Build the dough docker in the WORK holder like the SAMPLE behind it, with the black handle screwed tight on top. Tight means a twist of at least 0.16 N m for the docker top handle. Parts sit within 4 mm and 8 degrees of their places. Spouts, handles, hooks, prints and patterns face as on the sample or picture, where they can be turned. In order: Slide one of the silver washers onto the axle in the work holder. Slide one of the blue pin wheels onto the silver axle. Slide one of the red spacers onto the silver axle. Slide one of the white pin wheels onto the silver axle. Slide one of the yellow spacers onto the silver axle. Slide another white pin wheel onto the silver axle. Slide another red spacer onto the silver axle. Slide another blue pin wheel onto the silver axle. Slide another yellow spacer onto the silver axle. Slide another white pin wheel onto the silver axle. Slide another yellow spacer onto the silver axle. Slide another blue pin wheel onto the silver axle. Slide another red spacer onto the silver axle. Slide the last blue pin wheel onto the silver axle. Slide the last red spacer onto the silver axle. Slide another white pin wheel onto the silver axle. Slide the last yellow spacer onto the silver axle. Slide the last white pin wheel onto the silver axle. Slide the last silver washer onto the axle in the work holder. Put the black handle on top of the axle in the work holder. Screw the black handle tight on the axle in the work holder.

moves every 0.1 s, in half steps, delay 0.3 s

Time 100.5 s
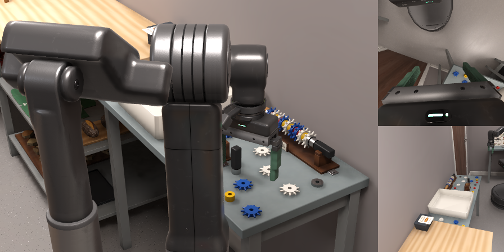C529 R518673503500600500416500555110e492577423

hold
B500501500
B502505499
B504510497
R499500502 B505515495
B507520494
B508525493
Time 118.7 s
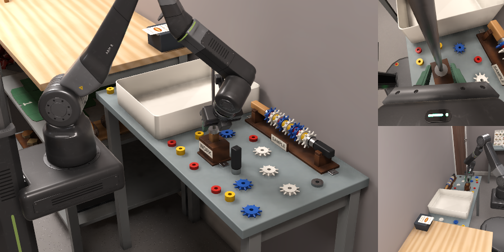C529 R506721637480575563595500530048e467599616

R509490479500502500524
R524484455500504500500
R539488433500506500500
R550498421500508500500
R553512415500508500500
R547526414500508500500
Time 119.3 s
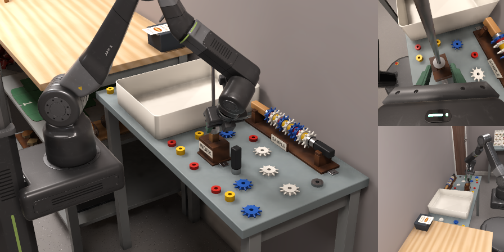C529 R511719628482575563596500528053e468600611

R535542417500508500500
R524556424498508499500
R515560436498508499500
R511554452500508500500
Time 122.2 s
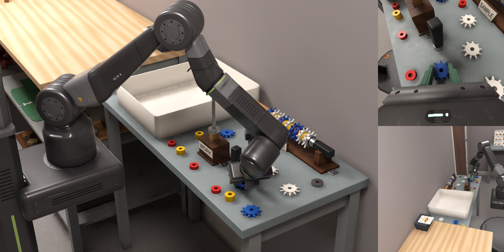C529 R525743596489575565599500516035e485623589

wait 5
R496474501
R497448503
R496422507
R494406510
R490400517500502500500
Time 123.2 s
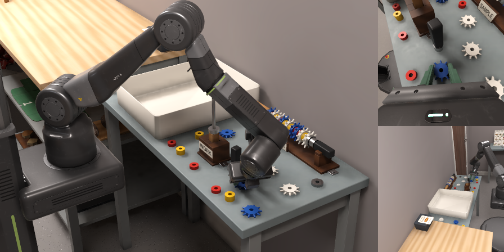C529 R525740596489575565599500516035e482620590

R485400524500506500500
R485400524500508500500
R486400520500510500500
R488402517502512500500
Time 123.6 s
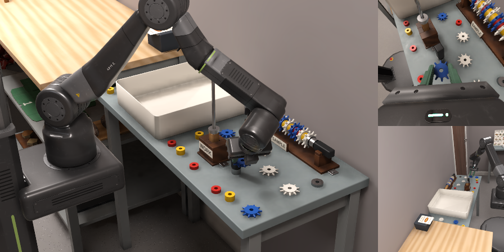C529 R524720599490576565599500515035e471606596

R488400517502512500500
R486400520500512500500
R485402524500512500500
R483406531500510500500
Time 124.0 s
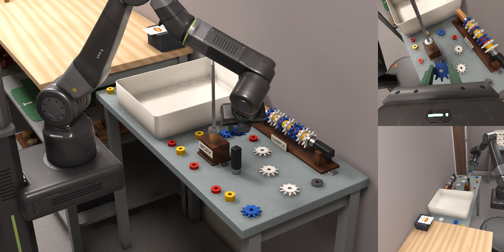C529 R521698604496576565600500506035e457594601

R481410540500510500500
R476416551502510500500
R472424561502508500500
R468438570500508500500
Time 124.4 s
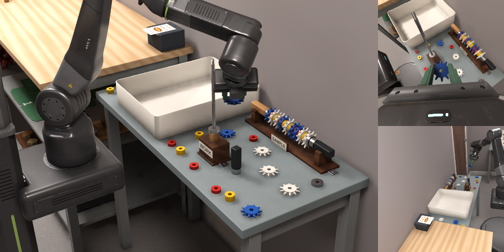C529 R518674611502576565600500497035e441585608

R466456577500506502500
R467476574502504500500
R473492565502504500500
R480502544
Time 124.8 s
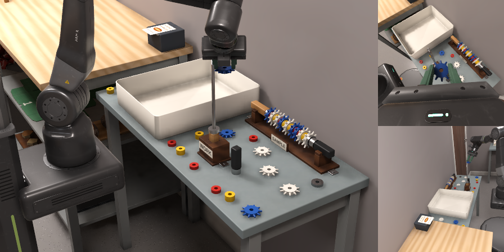C529 R512662624506576565600500491035e425580615

R486508526
R493508514500500500500
R498506507
hold
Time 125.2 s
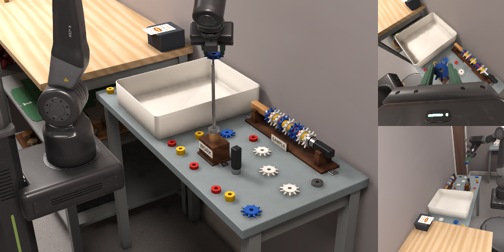C529 R507661636507575565599500489035e419579618

hold
hold
R498500500
R498502500
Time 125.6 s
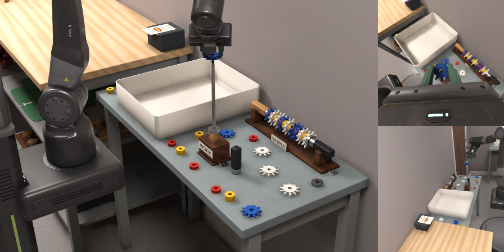C529 R507662637507575565599500489035e419579618

R498506500
R498508500
R498510500
R498510500
R498510500
R498510500
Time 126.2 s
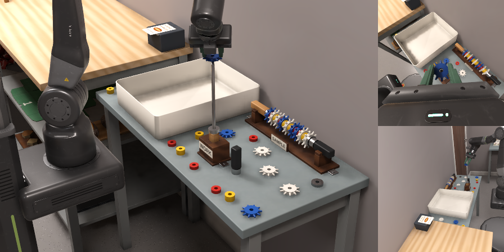C529 R507663637507575565599500489035e420579618

R500512500
R500512500
R498508500
hold
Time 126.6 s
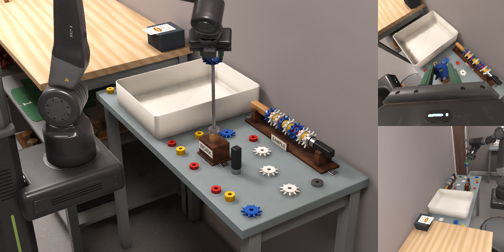C529 R507666637507575565599500489035e421579618

hold
hold
R498524500
R498552500
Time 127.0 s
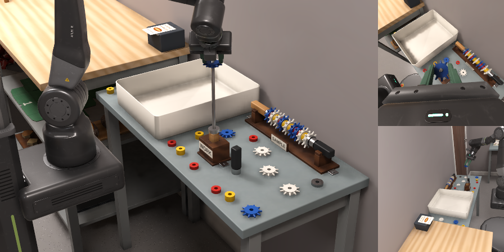C529 R507667637507575565599500489035e422579618

R500576500
R500590500
R500598500
R498600500
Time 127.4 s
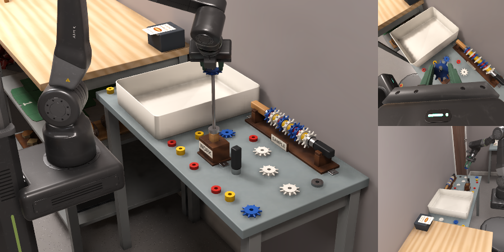C529 R507677637507575565599500489035e427580617

R498600500
R498596500
R498586500
R498572500
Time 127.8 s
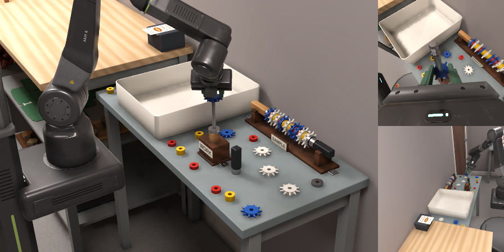C529 R507700637507575566599500489035e442585616

R498550500
R498530500
R498514500
R498506500500500500531
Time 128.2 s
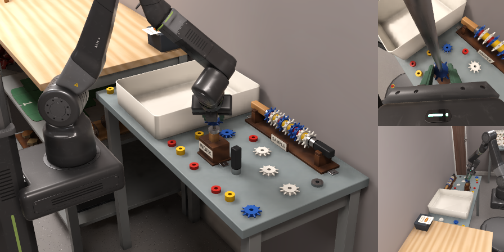C529 R507716637507575565599500489035e455592614

hold
R498500500
hold
hold
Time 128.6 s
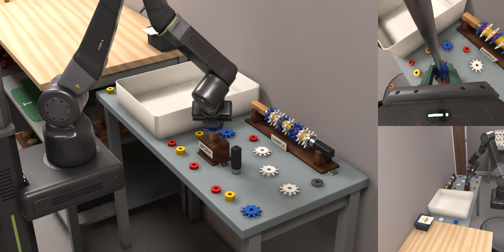C529 R507718637507575566599500489035e457593614

hold
hold
hold
hold
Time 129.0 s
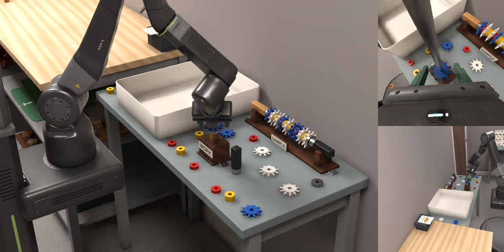C529 R507718637507575565599500489066e457593614

hold
R497496497
R488490478500504498500
R477486458500510498500
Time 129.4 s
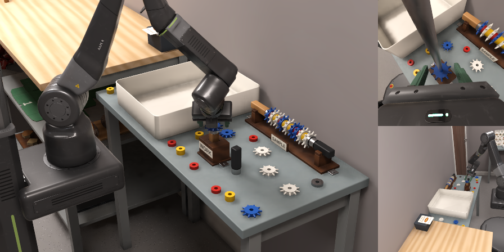C529 R507718637507575565599500489066e457593614

R457500443500516500500
R441522438500520500500
R438548451500522500500
R447568468500520500478
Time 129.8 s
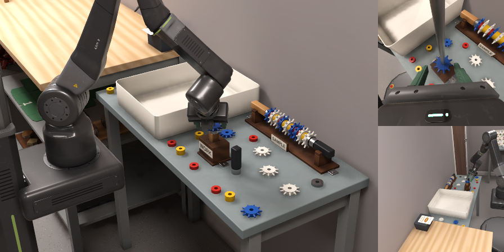C529 R502717629512575565598500482066e453591609

R468574487499516502500
R488570503499512502500
R498552509498508500500
R501532506
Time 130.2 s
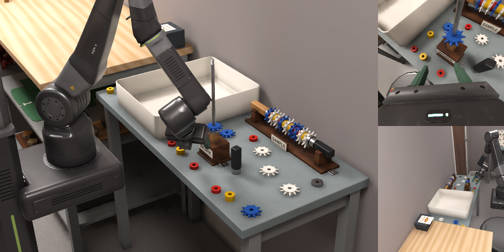C529 R491731621521575562595500467065e459596600

R501518504500502500500
R500510502
hold
hold
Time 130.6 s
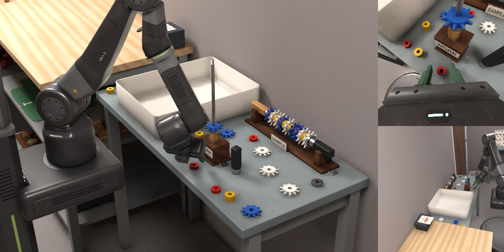C529 R492740622524575561593500463044e466602597

hold
R498512500
R499522502
R499520502
R498512500
